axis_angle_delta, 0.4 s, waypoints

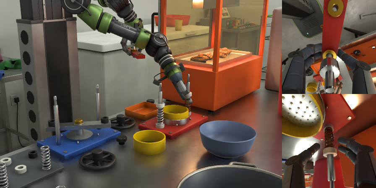R 570 140 88, 33 37 -87, -74 68 0, 43, tips 0 -31 146, 12 29 146, -12 29 147. L 209 229 213, 0 0 -100, 49 87 0, 29, tips 0 25 145, 12 -22 146, -12 -22 146. Base. Camera 1282 -932 488, -63 72 -29, 75 66 0

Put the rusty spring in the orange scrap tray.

right position: 0.0 0.0 0.0; gripper: 2.5; thumb: 0.0 1.0 0.0; index: 0.0 -0.8 0.0; middle: 0.0 -0.8 0.0
left position: 0.0 0.0 0.2; gripper: 1.4; thumb: 0.0 -3.3 -1.5; index: 0.0 3.0 -1.4; middle: 0.0 2.9 -1.4
base: 0.0 0.0 0.0
